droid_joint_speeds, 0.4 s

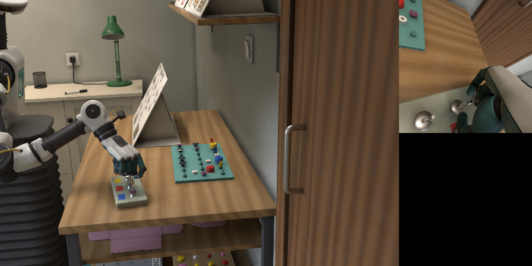R joints 19 48 110 23 -91 47, 493 -481 50, 0 0 -100, 79 -61 0, 19, tips 17 23 107, 17 70 108, 7 44 66, -10 41 59, -22 40 54. Torso joints 238. Base. Camera 552 -1772 594, 12 95 -30, 99 -13 -3

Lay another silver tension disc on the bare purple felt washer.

[0.29, -0.15, 0.06, 0.06, -0.21, -0.35, 0.79, 0.000, 0.000, 0.000, 0.001, -0.003, 0.001, 0.000, -0.001, 0.011, 0.000, 0.003, 0.007, 0.000, 0.000, 0.003, 0.000, 0.000, 0.000, 0.000]
